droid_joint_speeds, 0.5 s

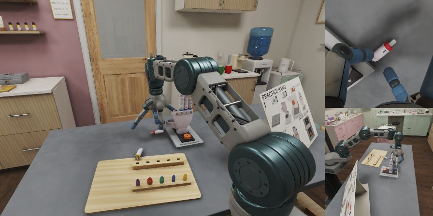R joints -11 -3 53 52 15 75 -3, 729 120 916, 1 -7 -100, 100 5 0, 32, tips 0 -25 157, 123 0 138, 0 26 157, -124 0 138. Torso joints 574. Base. Camera 35 297 1322, 88 -25 -41, -27 -96 0

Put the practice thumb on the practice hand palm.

[0.00, 0.02, 0.06, 0.12, -0.13, -0.17, 0.12, 0.80, 0.000, 0.000, 0.000, 0.000, 0.000, 0.000, 0.000, 0.000, 0.000, 0.000, 0.000, 0.000, 0.000, 0.000, 0.000, 0.000]
